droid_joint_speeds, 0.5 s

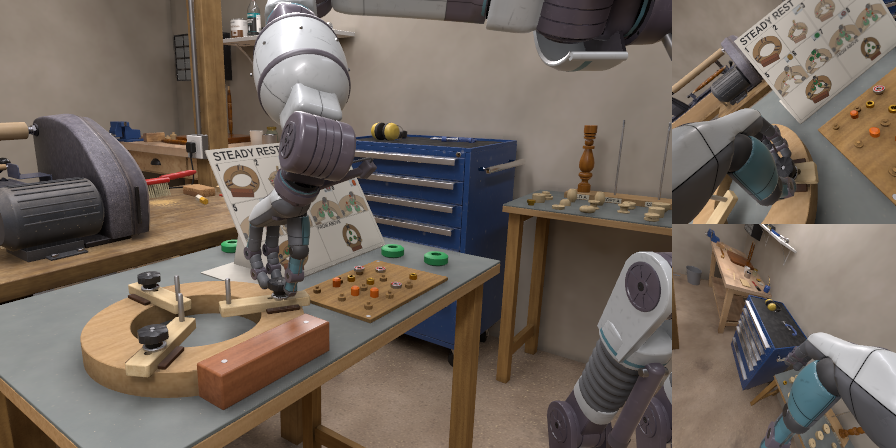R joints 113 22 -60 113 67 -115 78, 598 54 573, 0 0 -100, 100 0 0, 119, tips 21 -14 152, 30 130 154, 6 130 155. L joints -47 110 -76 117 -61 -86 -157, -82 713 82, -1 1 -100, -77 -64 0, 31, tips 21 -31 153, 33 -83 154, 8 -83 154. Torso joints 517. Base. Camera -887 663 373, 97 -5 -24, -5 -100 0

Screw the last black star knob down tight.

[0.00, 0.00, 0.00, 0.00, 0.00, 0.00, 0.00, 0.00, 0.000, 0.000, 0.000, 0.000, 0.000, 0.000, 0.000, 0.000, 0.000, -0.03, -0.02, 0.00, -0.09, -0.17, -0.05, -0.13, 0.68, -0.002, 0.023, 0.005, 0.000, -0.015, 0.002, -0.001, -0.015, 0.002, 0.000, 0.000, 0.000, 0.000]
